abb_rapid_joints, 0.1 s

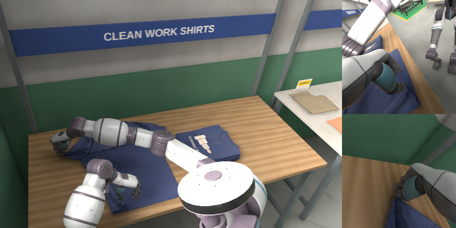R joints 114 21 -67 53 57 -60 19, 1069 -123 34, 4 1 -100, 98 21 5, 0, tips 21 53 153, 30 64 155, 6 60 154. L joints 100 26 -56 112 103 -93 -46, 554 -55 87, 0 0 -100, 62 78 0, 35, tips 22 -30 153, 30 -86 155, 6 -85 155. Torso joints 281. Base. Camera 49 607 1262, 34 -70 -62, -87 -49 8
T_ROB_R: MoveAbsJ [114.0,21.0,-67.4,53.5,57.5,-59.7,19.5], vmax, fine, tool0;
T_ROB_R: g_MoveTo 0.0;
T_ROB_R: Set_thumb [21.2,53.4,152.9];
T_ROB_R: Set_index [30.3,63.7,155.1];
T_ROB_R: Set_middle [5.6,59.7,153.9];
T_ROB_L: MoveAbsJ [100.3,26.1,-56.2,111.8,103.4,-93.1,-45.5], vmax, fine, tool0;
T_ROB_L: g_MoveTo 34.8;
T_ROB_L: Set_thumb [21.5,-30.2,153.4];
T_ROB_L: Set_index [30.0,-85.6,154.7];
T_ROB_L: Set_middle [5.8,-85.1,154.7];
Set_torso [281.4];
Set_base [0.0,0.0,0.0];

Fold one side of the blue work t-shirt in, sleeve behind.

T_ROB_R: MoveAbsJ [114.2,20.7,-67.3,52.7,57.6,-59.6,19.1], vmax, fine, tool0;
T_ROB_R: g_MoveTo 0.3;
T_ROB_R: Set_thumb [25.4,82.5,139.8];
T_ROB_R: Set_index [28.5,42.2,145.2];
T_ROB_R: Set_middle [6.7,50.9,148.7];
T_ROB_L: g_MoveTo 35.1;
T_ROB_L: Set_thumb [21.5,-29.4,153.2];
T_ROB_L: Set_index [30.0,-85.5,154.7];
T_ROB_L: Set_middle [5.7,-85.9,154.9];
